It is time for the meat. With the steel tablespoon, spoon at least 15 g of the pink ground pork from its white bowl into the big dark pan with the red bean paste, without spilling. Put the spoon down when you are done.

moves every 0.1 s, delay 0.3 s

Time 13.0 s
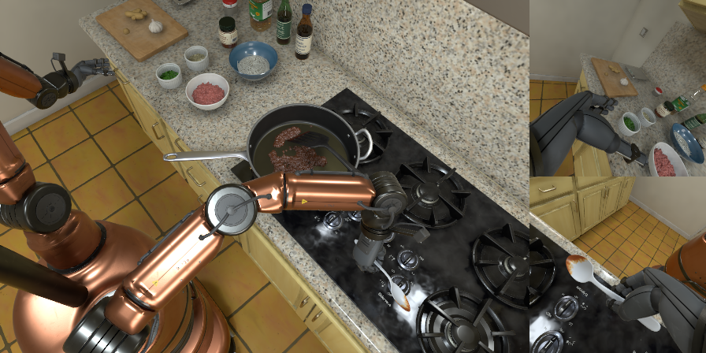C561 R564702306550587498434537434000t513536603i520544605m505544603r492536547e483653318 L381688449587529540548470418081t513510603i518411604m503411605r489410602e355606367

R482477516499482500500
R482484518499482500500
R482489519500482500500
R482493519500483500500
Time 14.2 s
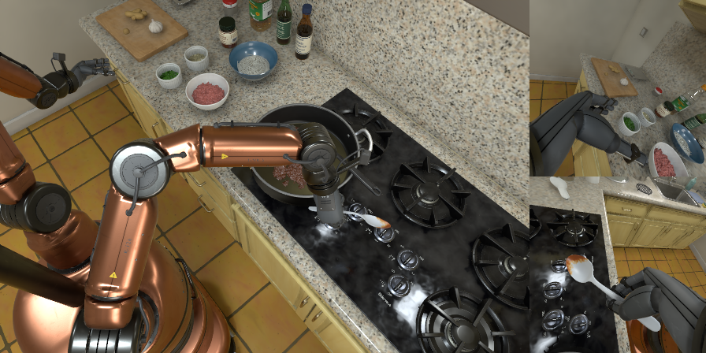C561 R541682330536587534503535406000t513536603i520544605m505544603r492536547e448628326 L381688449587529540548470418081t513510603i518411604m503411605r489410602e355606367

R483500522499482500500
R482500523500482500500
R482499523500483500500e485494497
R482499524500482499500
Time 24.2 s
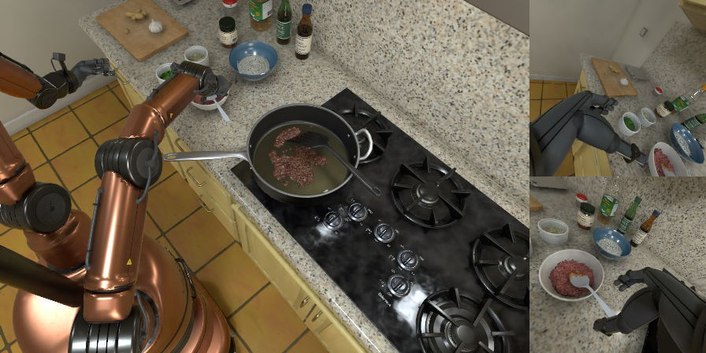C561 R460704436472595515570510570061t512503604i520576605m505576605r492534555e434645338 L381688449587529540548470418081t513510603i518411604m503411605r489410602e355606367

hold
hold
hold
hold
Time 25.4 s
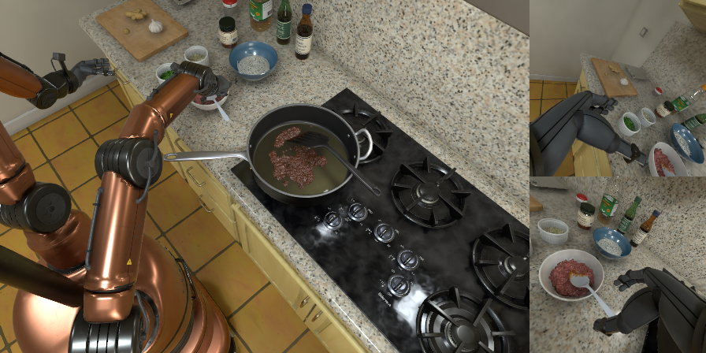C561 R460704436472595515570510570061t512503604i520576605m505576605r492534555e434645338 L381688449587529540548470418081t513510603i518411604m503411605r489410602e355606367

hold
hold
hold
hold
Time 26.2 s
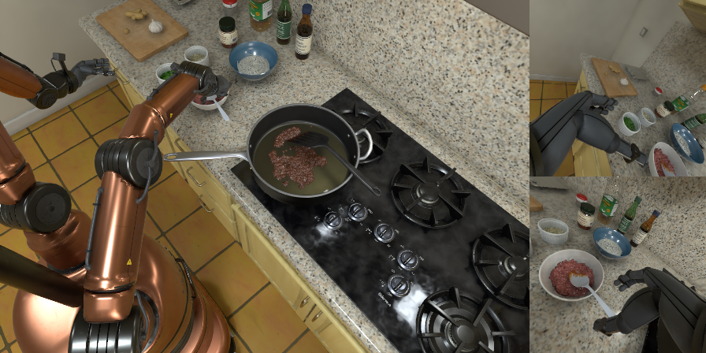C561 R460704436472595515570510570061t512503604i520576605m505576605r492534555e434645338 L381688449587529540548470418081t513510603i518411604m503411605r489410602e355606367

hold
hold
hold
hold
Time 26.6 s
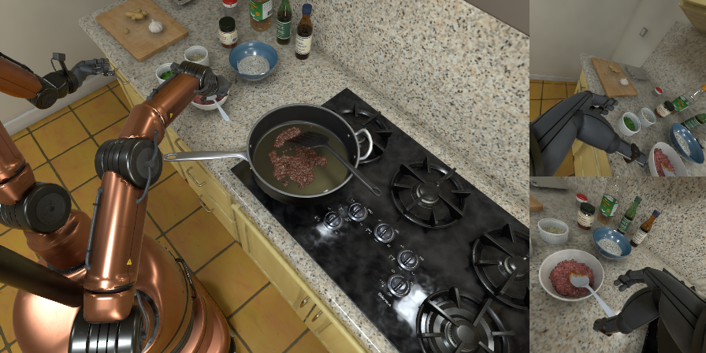C561 R460704436472595515570510570061t512503604i520576605m505576605r492534555e434645338 L381688449587529540548470418081t513510603i518411604m503411605r489410602e355606367

hold
Rt500498500i499503500m500502500r500499501
Rt500494500i499507500m500505500r500498513
Rt500490500i498511500m499509501r499508534
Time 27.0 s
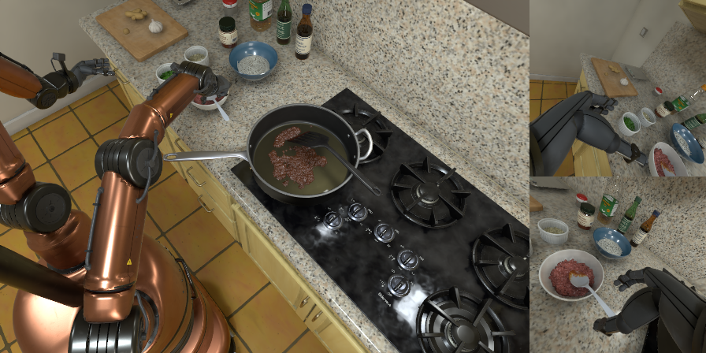C561 R460704436472595515570510570061t512503604i520576605m505576605r492534555e434645338 L381688449587529540548470418081t513510603i518411604m503411605r489410602e355606367

Rt500489499i498510499m498511500r498541545
Rm498509500r498553533
Rr499544513
Rm500502500r500522501
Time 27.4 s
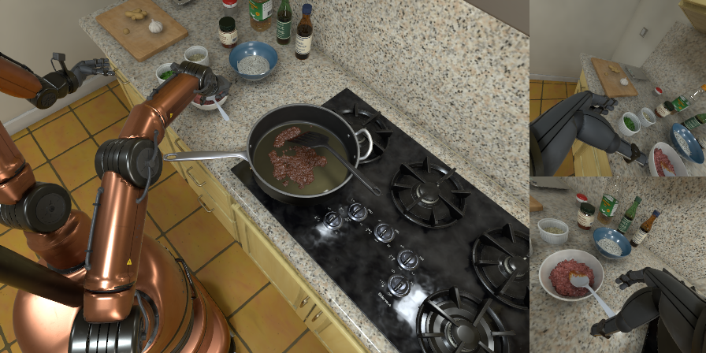C561 R460704436472595515570510570077t512495604i519585605m505583606r491534579e434645338 L381688449587529540548470418081t513510603i518411604m503411605r489410602e355606367

Rr500511499
Rr500506499
R500500499501502501500t500507501i500492501m500492500r500493499
R499500497504507504500t500511501i500488501m500488500r500489499
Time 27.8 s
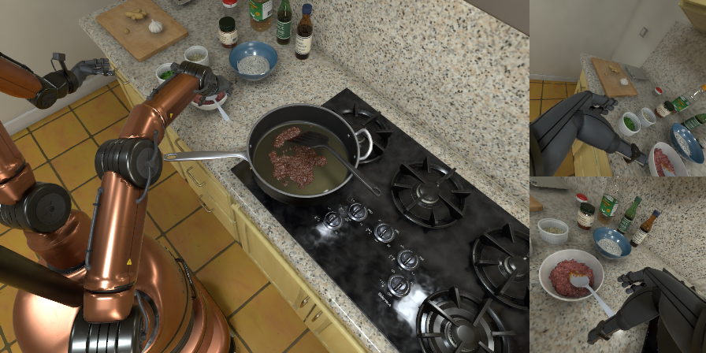C561 R460704436472595515570510570081t512490603i518589604m503590605r490585603e434645338 L381688449587529540548470418081t513510603i518411604m503411605r489410602e355606367

R498499495508512508500t500504501i500497501m500497500r500493499
R498499492512518511500t500501500i500500499m500499500r500499500
R497500490514522513500t500502500i500499500m500499500r500501500
R496500490515524514500t500501500i500500499m500499500
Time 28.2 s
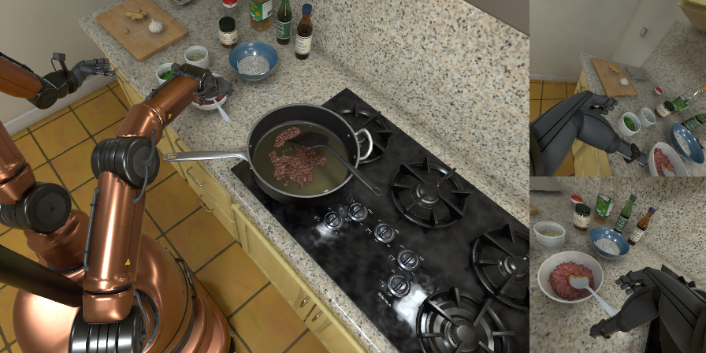C561 R459705436469593521575510565070t513498605i518579606m503581605r490580602e433643337 L381688449587529540548470418081t513510603i518411604m503411605r489410602e355606367

R496501490516525514500t500502500i500500501r500499500
R496501491516526514500t500506501i500497501m500498500
R495502491516526514500t500501500i500498500m500501500r500498500
R494503491516525515500t500503501i500498500m500499500
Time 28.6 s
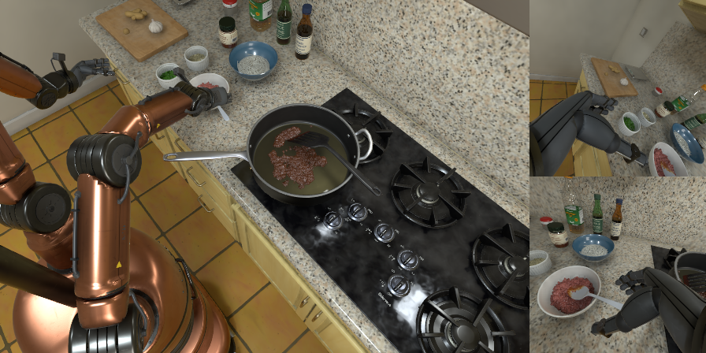C561 R458704433464577552590515540070t513498605i518581605m503581605r490580602e427634333 L381688449587529540548470418081t513510603i518411604m503411605r489410602e355606367

R495503491516525515500t500502499i500499499m500495500r500496500
R495503492516526514500i500498500m500495500e477505500
R495504493516526514500t500501499i500497499m500495500r500495500e474510501
R495505493516525515500t500503500i500496500m500495500e470514501
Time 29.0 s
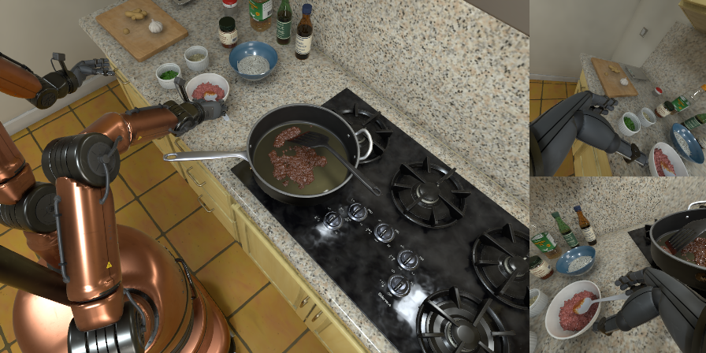C561 R456704430475553581595531509066t513501605i518579606m503581605r490578602e419631330 L381688449587529540548470418081t513510603i518411604m503411605r489410602e355606367

R495504494516525514500t500505500m500495500r500495500e472516501
R495504496516525514500i500495500m500495500
R495505496516525515500i500498500m500499500r500496500
R496505497516526515500t500501500m500499500r500499500
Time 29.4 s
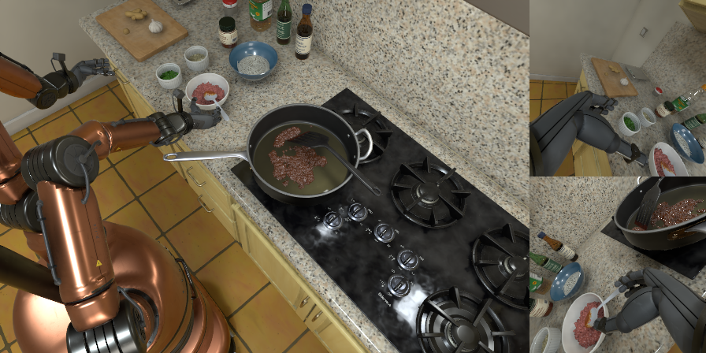C561 R454705427501527596584552484057t513504604i518575605m503574605r490573602e408635330 L381688449587529540548470418081t513510603i518411604m503411605r489410602e355606367

R496506498516526515500t500505500i500495500m500495500r500496500
R497509500516525515500i500495500
R498512501517525515500t500505500m500495500r500495500
R501518503516526514500t500501500i500499500m500499500
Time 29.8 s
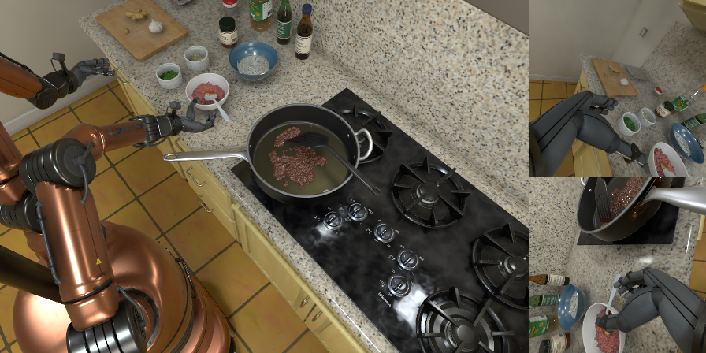C561 R454707426535507593560575472051t513508604i518572605m503571605r490570602e404640332 L381688449587529540548470418081t513510603i518411604m503411605r489410602e355606367

R503523504516525514500t500505500i500497500m500498500r500497500
R504526505516523514500t500499500i500499500m500499500
R504525506514521513500t500504500i500497500m500498500r500498500
R503521505511517510500t500501500i500499500m500499500
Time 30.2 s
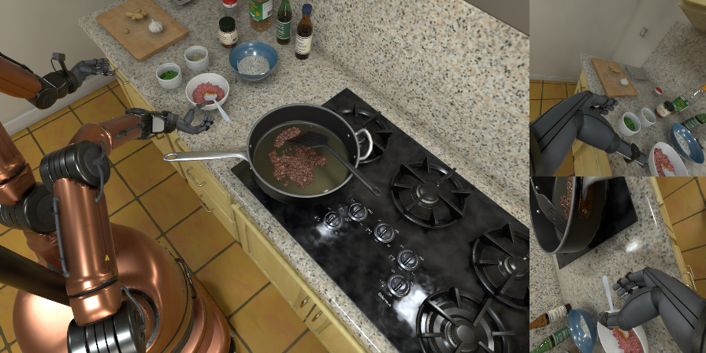C561 R454713426568498573530592475041t513513604i517567605m503566606r490565602e407648337 L381688449587529540548470418081t513510603i518411604m503411605r489410602e355606367

R503514503507512507500t500506499i500496499m500498499
R501506501t500501500i500499500m500499500
R500501500501501500500t500505499i500496499m500498499
Rt500499500i500499500m500499500
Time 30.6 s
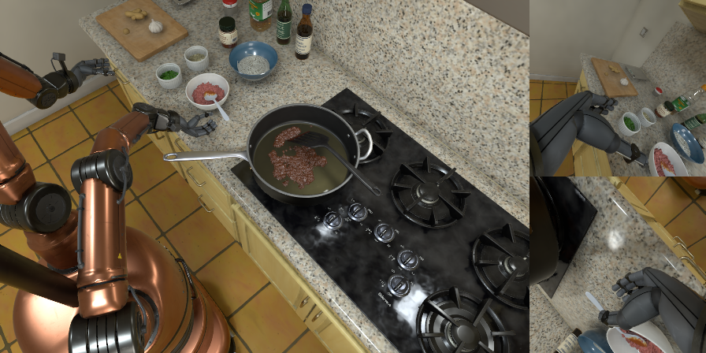C561 R456724427587499550508599488036t513516604i517565605m504564605r490563602e412664342 L381688449587529540548470418081t513510603i518411604m503411605r489410602e355606367

hold
hold
hold
R501498500
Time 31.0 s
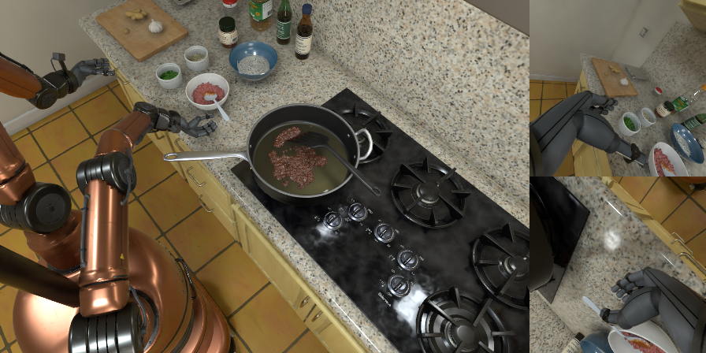C561 R457725427588499547506599490031t513518604i517562605m504562605r490563602e413667343 L381688449587529540548470418081t513510603i518411604m503411605r489410602e355606367

hold
hold
R500500500
hold
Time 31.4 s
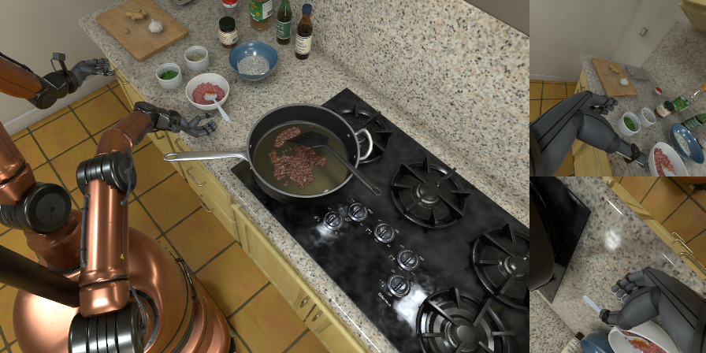C561 R457724427588499547506599490033t513517604i517562605m504562605r490563602e413667343 L381688449587529540548470418081t513510603i518411604m503411605r489410602e355606367

hold
hold
hold
hold
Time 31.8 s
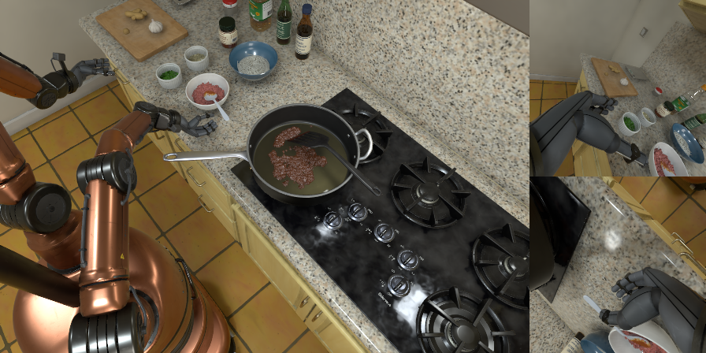C561 R457724427588499547506599490033t513517604i517562605m504562605r490563602e413667343 L381688449587529540548470418081t513510603i518411604m503411605r489410602e355606367

hold
hold
hold
hold
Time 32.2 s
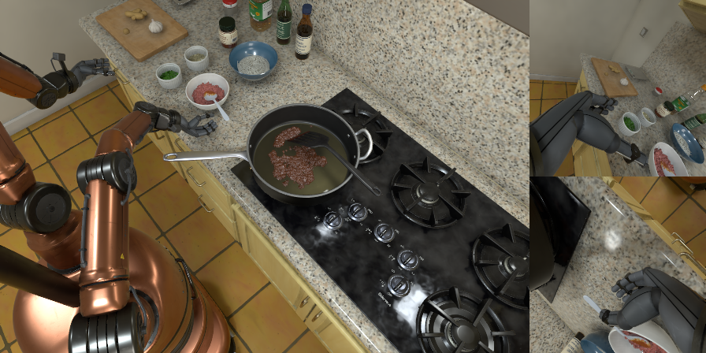C561 R457724427588499547506599490033t513517604i517562605m504562605r490563602e413667343 L381688449587529540548470418081t513510603i518411604m503411605r489410602e355606367

hold
R504498502t500501500r500499500
R508497504t500506500i500497500m500498500r500497500
R512497506t500502500i500499500m500499500
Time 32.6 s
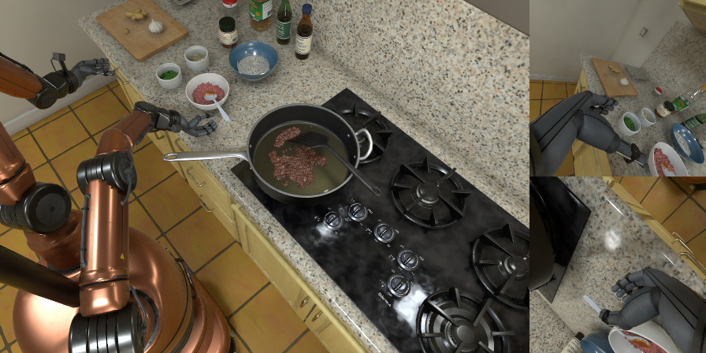C561 R457724427588499547506599490033t513517604i517562605m504562605r490563602e413667343 L381688449587529540548470418081t513510603i518411604m503411605r489410602e355606367

R513498507t501508499i500495500m500497500r500497500
R512498506t500501500i500499500m500499500
R509499505t500508499i500496500m500498500
R507500504t499500500i500499500m500499500
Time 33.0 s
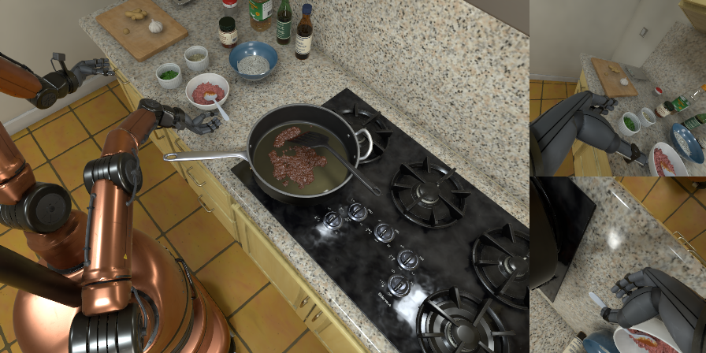C561 R461723429588499547506599490028t513520604i517560605m504561605r490560602e416668343 L381688449587529540548470418081t513510603i518411604m503411605r489410602e355606367

R505500503t500506499i500496500m500498500
R503499501t500495501i500501500
hold
hold
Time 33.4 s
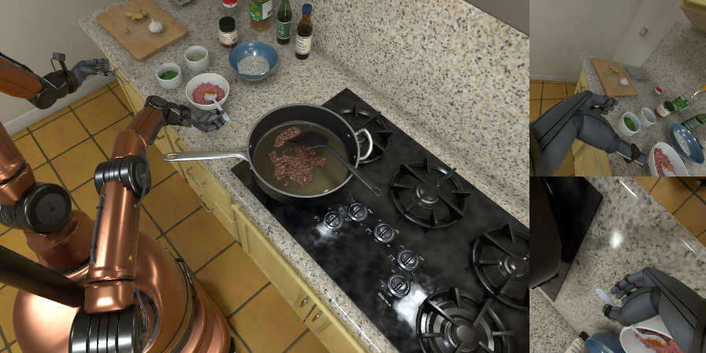C561 R465723432588499547506599490020t513525603i517557605m504559605r490559602e420672344 L381688449587529540548470418081t513510603i518411604m503411605r489410602e355606367

Rt500503500i500496500m500496500r500495500
Ri500496500
Ri500496500m500496500r500495500
Rt500503500i500496500m500496500r500495500
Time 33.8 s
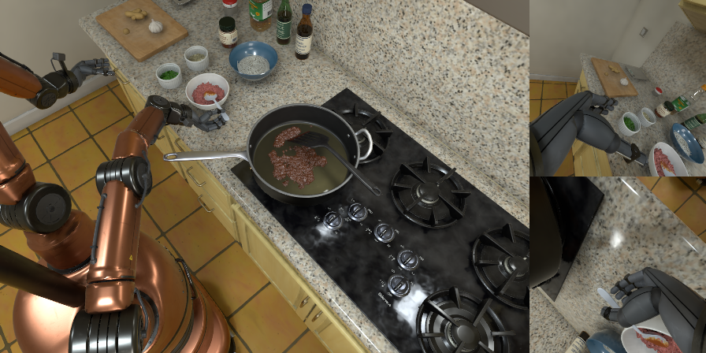C561 R465723432588499547506599490024t513521604i517558605m504558605r490559602e420673344 L381688449587529540548470418081t513510603i518411604m503411605r489410602e355606367

Rt500503500i500496500m500496500r500495500
Ri500496500m500496500r500495500
Rt500503500i500496500m500496500r500495500
Rt500503500i500496500m500496500r500495500
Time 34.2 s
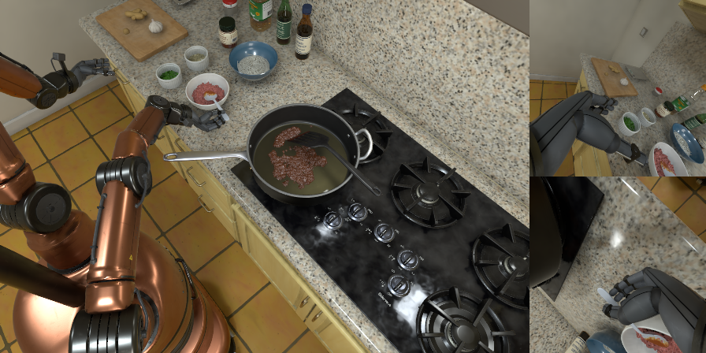C561 R465723432588499547506599490014t513526604i517552605m504553605r490552602e420673344 L381688449587529540548470418081t513510603i518411604m503411605r489410602e355606367

Rt500503500i500495500m500495500r500495500
Rt499503500i500495500m500495500r500496500
Rt499504500i500495500m500495500r500497500
Rt500501500m500498500r500499500
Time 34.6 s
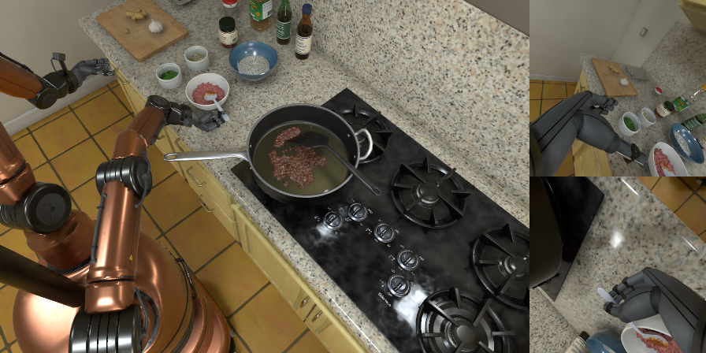C561 R465723432588499547506599490005t513530604i517547605m504548605r490546602e420673344 L381688449587529540548470418081t513510603i518411604m503411605r489410602e355606367

Rt501508497i500496498m500499499r500498499
Rt502516493i499492496m500497497r500496498
R501499500499500500500t503522490i499490494m500495496
R505495500498497499500t502520491m500495497
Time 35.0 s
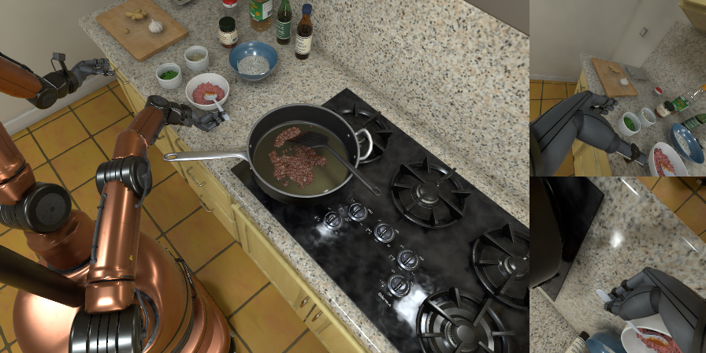C561 R465723432588499547506599490000t513531605i517543606m504544606r490544603e420673344 L381688449587529540548470418081t513510603i518411604m503411605r489410602e355606367

R510491501498494498500i500488495m500494498r501496498
R514485502497491497500
R517482503495488496500e502474497
R518480504494487495500m501495497
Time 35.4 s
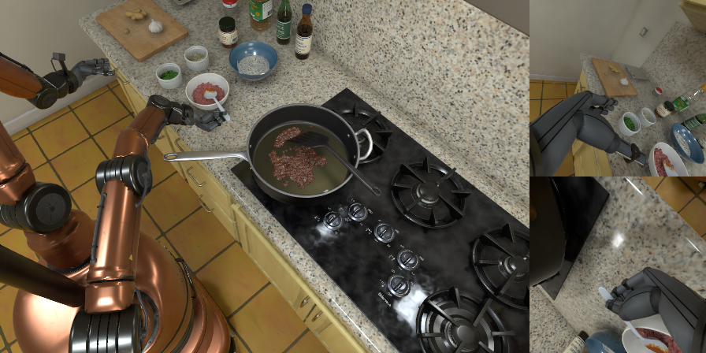C561 R467722432587499550508599488000t513534603i517544605m503544604r489543602e421671344 L381688449587529540548470418081t513510603i518411604m503411605r489410602e355606367

R517480506494487494500
R516482509494487493500
R515483511495487492500
R513483512495487491500
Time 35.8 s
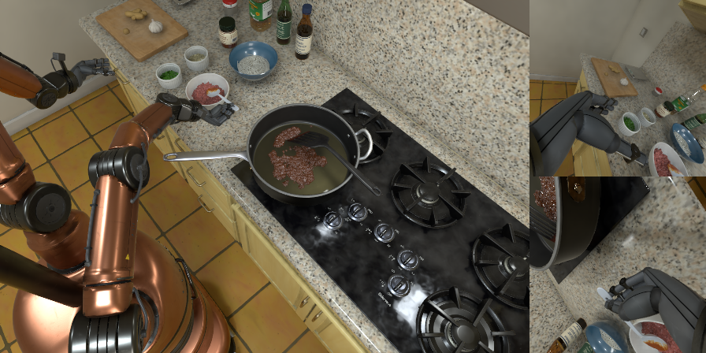C561 R474714434576498565517597482000t514533604i521542605m503543605r489543602e422661343 L381688449587529540548470418081t513510603i518411604m503411605r489410602e355606367

R511483513495487491500i495488494
R509484515495487491500
R508485515495487491500
R506486514496488491500
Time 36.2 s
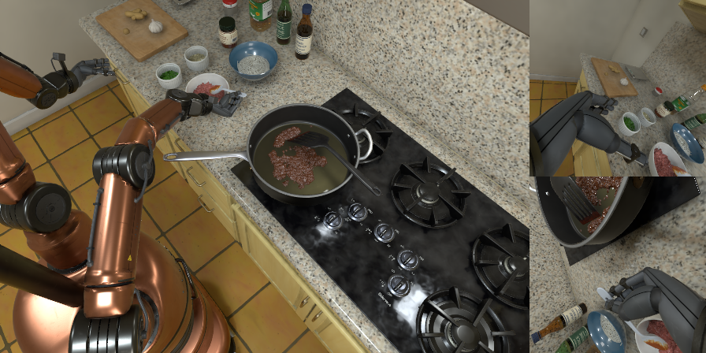C561 R480706440561496579533592479000t514533604i521542605m503543604r489543602e426657342 L381688449587529540548470418081t513510603i518411604m503411605r489410602e355606367

R505487513496489492500
R503489511497491494500i494488494
R503492508498494495500
hold
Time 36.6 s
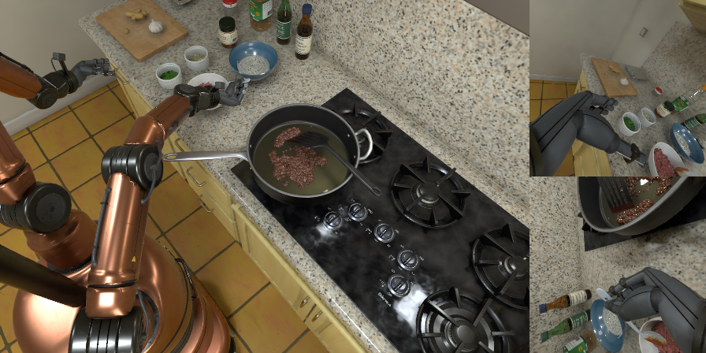C561 R482700446545495589550585480000t514532604i522541605m503543604r489543602e431656342 L381688449587529540548470418081t513510603i518411604m503411605r489410602e355606367

R500499501i498488494
hold
hold
hold
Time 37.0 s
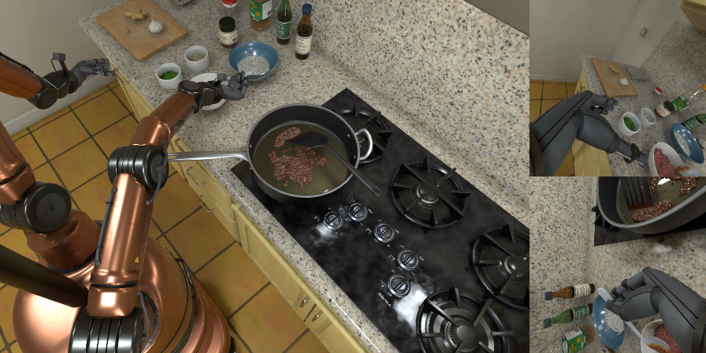C561 R483697449538495592556581481000t512533604i517542605m503543604r490542602e434657342 L381688449587529540548470418081t513510603i518411604m503411605r489410602e355606367

Rt503521491i496487493
hold
R499500499500499500500
Rt503520491i500489495
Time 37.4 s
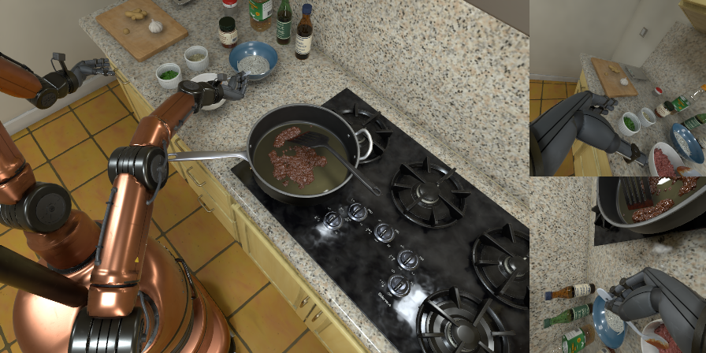C561 R483697449538495592556581481000t513532604i521542605m503543604r489543602e434658342 L381688449587529540548470418081t513510603i518411604m503411605r489410602e355606367

hold
hold
Ri498487493
hold
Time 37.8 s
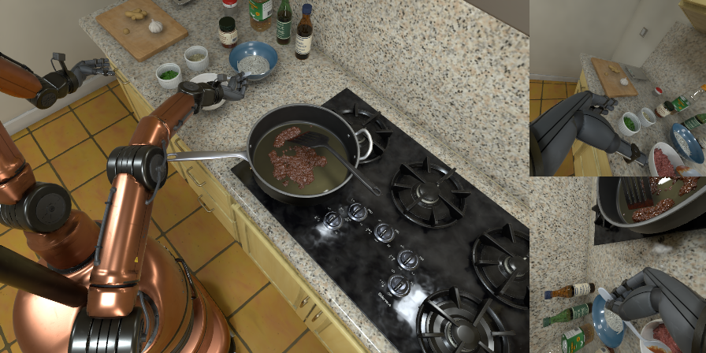C561 R483698449537495593556581482000t513533604i518543605m503543604r490542602e433657342 L381688449587529540548470418081t513510603i518411604m503411605r489410602e355606367

hold
Ri501489495
Ri502490496
hold
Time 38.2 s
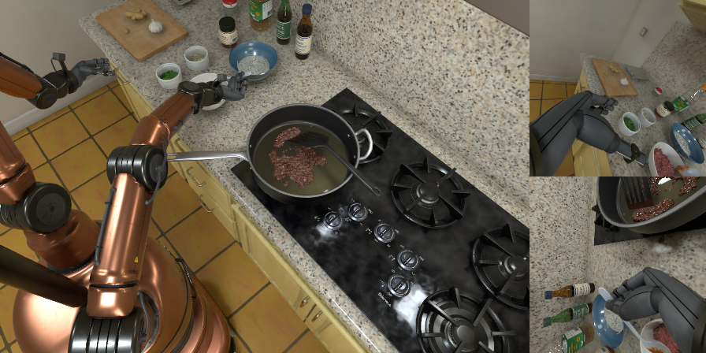C561 R483698449537495593556581482000t513533604i515543604m503543604r490542601e433657342 L381688449587529540548470418081t513510603i518411604m503411605r489410602e355606367

Ri501488495r500499499
hold
hold
R499496501499499497500
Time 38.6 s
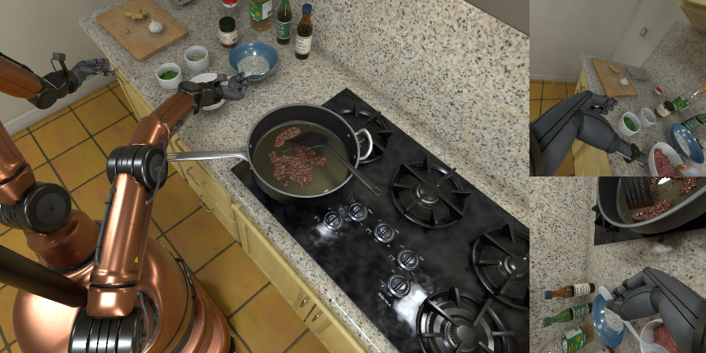C561 R483698449537495593556581482000t513534603i516544605m503543604r490541601e433657342 L381688449587529540548470418081t513510603i518411604m503411605r489410602e355606367

R498493503498498492500
R495490505497497488500
R493488506496496485500t502519492r501500500
R493487507496496484500
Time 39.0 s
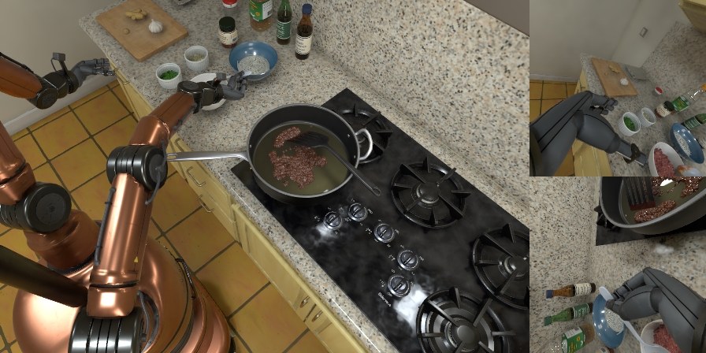C561 R483697450536495593559578482000t513534603i514544605m503543604r489541601e433657342 L381688449587529540548470418081t513510603i518411604m503411605r489410602e355606367

R492488507496496484500
R489490507495495483500
R488490507495495483500
R488493507496495483500
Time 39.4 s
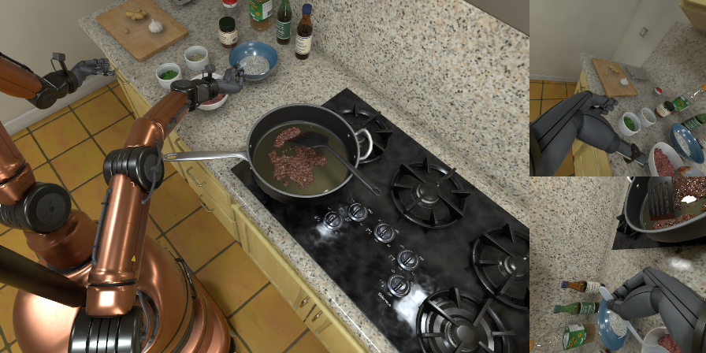C561 R479692453529493595576562481000t513534604i514544605m503543604r490542601e430660343 L381688449587529540548470418081t513510603i518411604m503411605r489410602e355606367

R487494506496495483500t501518491i502486494r499500500
R485499506496496484500
R486504506497496486500
R491511504498498493500
